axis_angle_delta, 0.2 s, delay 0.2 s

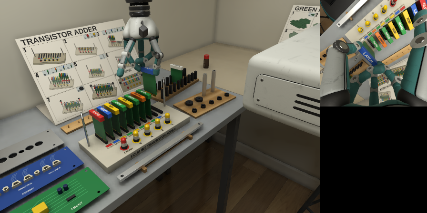R 572 59 179, -8 8 -99, 100 2 -8, 39, tips 0 -55 148, 111 -36 129, 7 12 144, -6 12 144, 16 5 117. Base. Camera 29 491 441, 64 -58 -50, -69 -72 -4

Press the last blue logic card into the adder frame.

position: -0.1 0.3 -2.6; rotation: 0.70 -0.69 0.15 0.3; gripper: 2.4; thumb: 0.0 3.7 -1.1; index: 0.0 0.0 0.0; middle: -1.1 -1.8 -1.5; ring: 1.1 -1.9 -1.4; little: 0.0 0.0 -0.1
base: 0.0 0.0 0.0
